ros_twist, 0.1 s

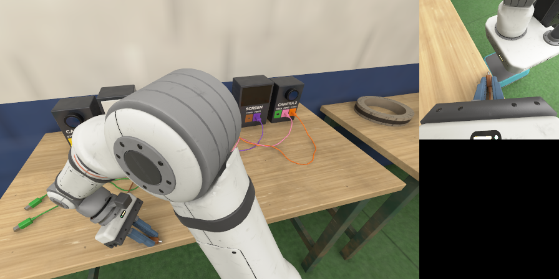R 282 231 16, -23 -59 -77, -93 36 0, 12. Base. Head -12 38. Camera 8 132 530, 77 -16 -61, -20 -98 0

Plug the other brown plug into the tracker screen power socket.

twist: {linear: {x: 0.003, y: -0.009, z: 0.020}, angular: {x: 0.00, y: 0.00, z: 0.00}}
gripper: {position: 0.000}
cmd_vel: {linear: {x: 0.000, y: 0.000}, angular: {z: 0.00}}
head: {pan: 0.00, tilt: 0.00}
